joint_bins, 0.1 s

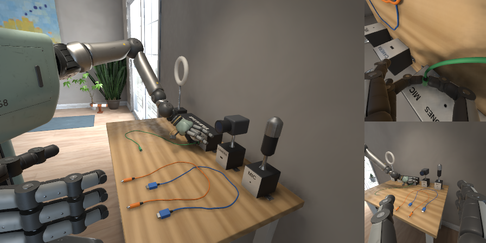R joints -15 37 46 139 -65 24 155, 420 -235 274, 56 82 -7, 83 -56 4, 126, tips 0 -75 145, 23 74 147, 0 74 147, -23 74 147. L joints -60 122 14 110 12 -20 74, 627 342 34, 77 -22 -59, -34 64 -69, 5, tips 0 12 127, 23 -78 145, 0 -10 130, -23 -78 145. Torso joints 656. Base. Camera 581 -414 426, -6 93 -35, 99 9 6

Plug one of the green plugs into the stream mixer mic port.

128 128 128 128 128 128 128 255 128 128 128 128 128 128 128 128 128 128 128 128 129 127 128 130 128 127 127 0 128 128 128 128 128 128 128 128 128 128 128 128 128 128 128 128
